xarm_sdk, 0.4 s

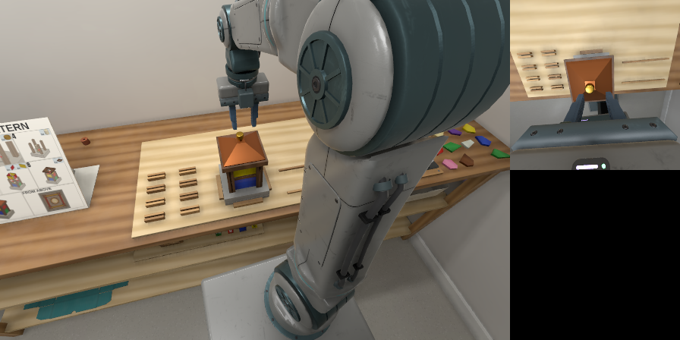R 450 23 293, 0 1 -100, -6 -100 -1, 40. Camera -4 129 681, 59 -18 -78, -29 -96 0
arm.set_servo_cartesian([450.0, 22.6, 292.6, -179.4, 0.0, -3.5])
arm.set_gripper_position(308)

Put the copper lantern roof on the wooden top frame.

arm.set_servo_cartesian([418.3, -46.0, 336.1, -179.5, 0.1, -3.5])
